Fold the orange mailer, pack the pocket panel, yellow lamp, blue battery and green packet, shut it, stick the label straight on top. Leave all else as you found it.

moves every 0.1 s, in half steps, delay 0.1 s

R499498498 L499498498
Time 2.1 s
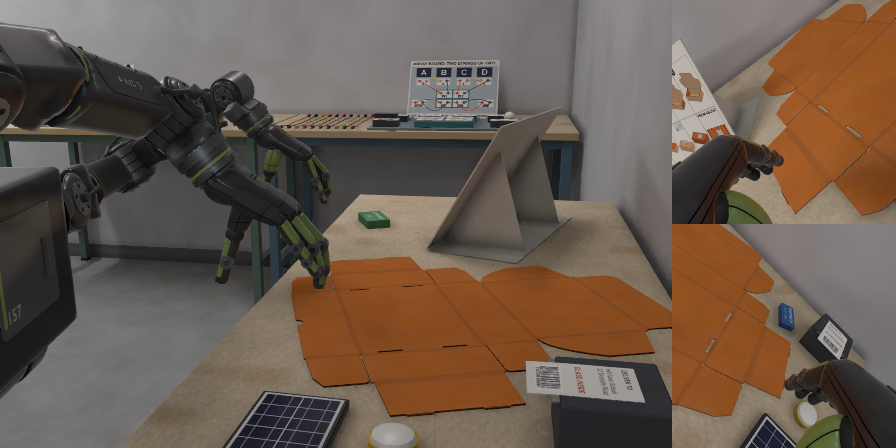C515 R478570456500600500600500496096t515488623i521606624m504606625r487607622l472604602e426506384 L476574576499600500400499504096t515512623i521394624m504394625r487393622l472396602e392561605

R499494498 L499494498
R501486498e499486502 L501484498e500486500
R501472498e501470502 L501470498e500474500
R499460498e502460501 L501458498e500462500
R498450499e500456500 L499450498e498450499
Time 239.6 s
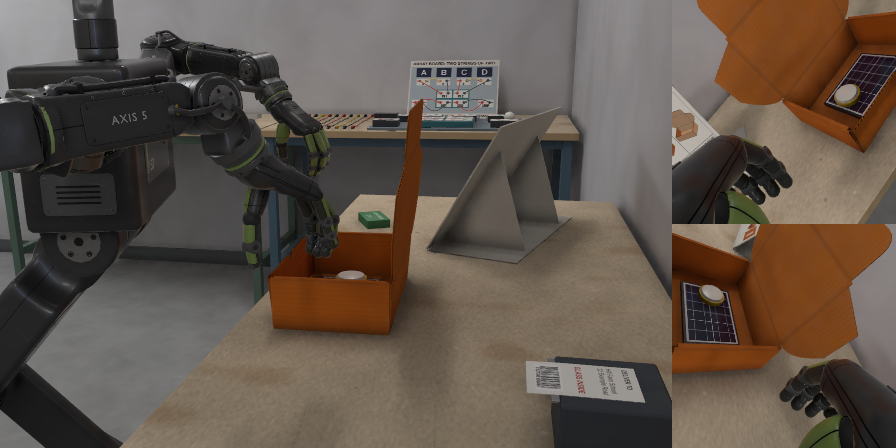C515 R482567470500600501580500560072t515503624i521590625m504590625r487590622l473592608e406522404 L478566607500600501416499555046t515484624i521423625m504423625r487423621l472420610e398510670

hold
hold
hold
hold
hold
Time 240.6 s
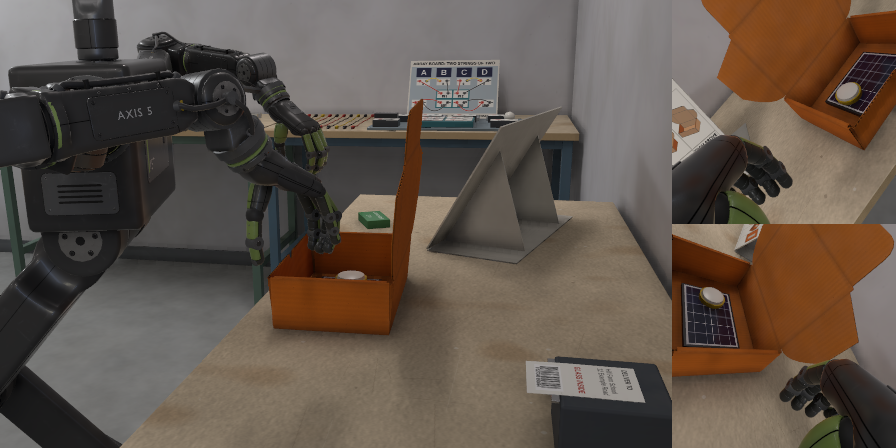C515 R483567471500600500580499560073t515503624i521591625m504590625r487591622l473593608e408522403 L476566609500600500416500554046t515484624i521423625m504423625r487423621l472420610e397510669

R605518488500510500500
R607516488500510500500i500506499
R603516488500510500500
R601516488500510498500r500501500
R601516488500510498500t500499500
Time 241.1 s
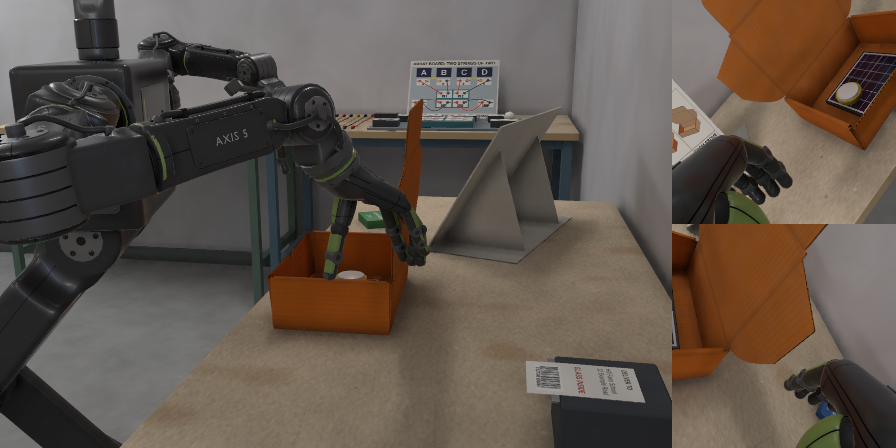C515 R511572468500600501585500553096t515488623i521605624m504606625r487606622l472601604e431531405 L477566609500600500416500554046t515484624i521423625m504423625r487423621l472420610e397510669

R603516488498510500500e575524529
R603516488498510500500e573518533
R603516488500510498500
R603516486500510498500
R601516488500510498500
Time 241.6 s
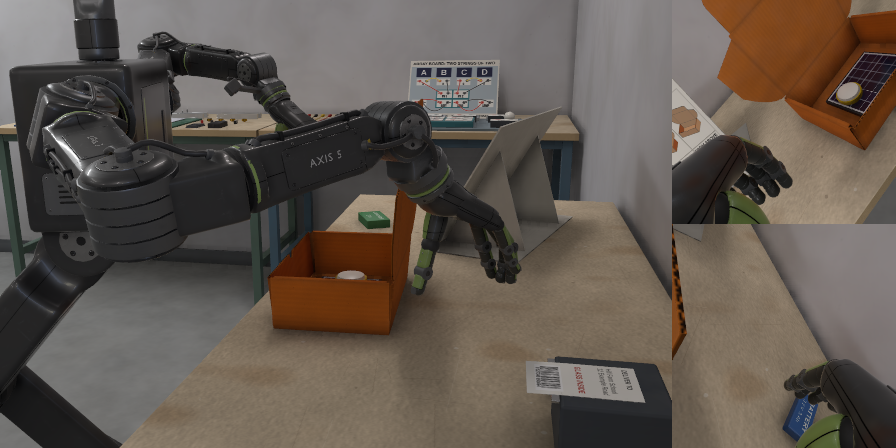C515 R538577465499600501589500545096t515488623i521605624m504606625r487607622l472601604e451538414 L477566609500600500416500554046t515484624i521423625m504423625r487423621l472420610e397510669

R601514488498510498500
R601514488498510498500
R601516488500510498500
R595514488500510498500
R558506492
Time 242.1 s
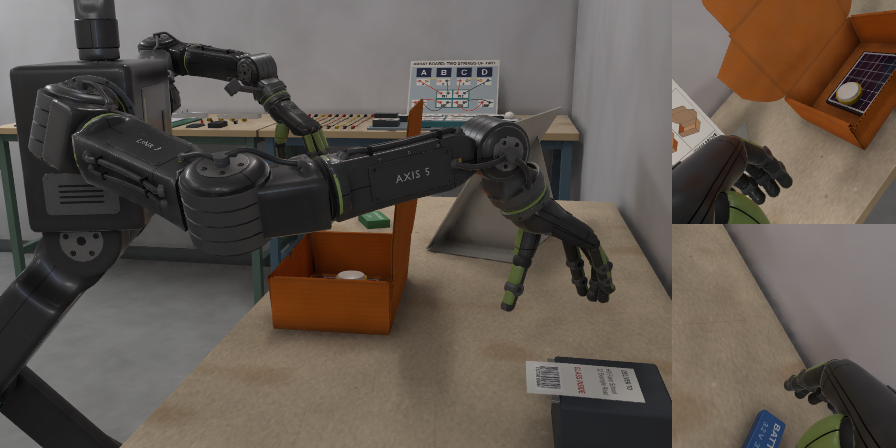C515 R566582462499600501593501536096t515488623i521605624m504606625r487607622l472601604e470541429 L477566609500600500416500554046t515484624i521423625m504423625r487423621l472420610e397510669

R518500497
hold
hold
hold
hold
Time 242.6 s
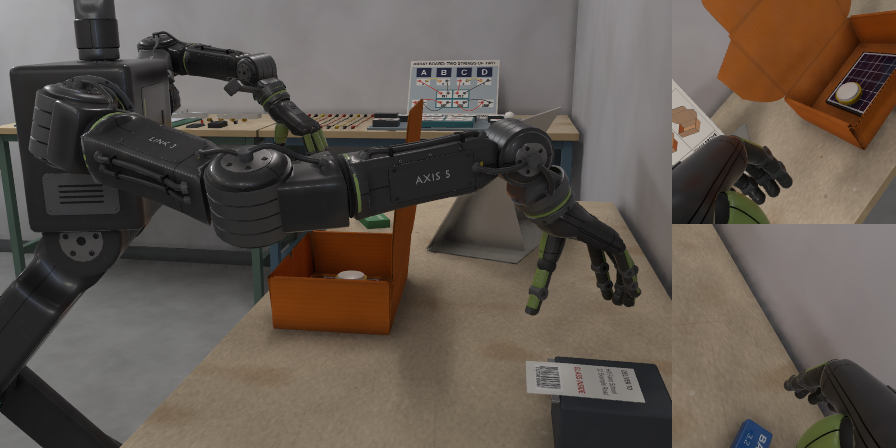C515 R571583461500600500594500535096t515488623i521605624m504606625r487607622l472602604e475541436 L477566609500600500416500554046t515484624i521423625m504423625r487423621l472420610e397510669

R500498502
hold
hold
hold
R498532494
R498570490e496524502
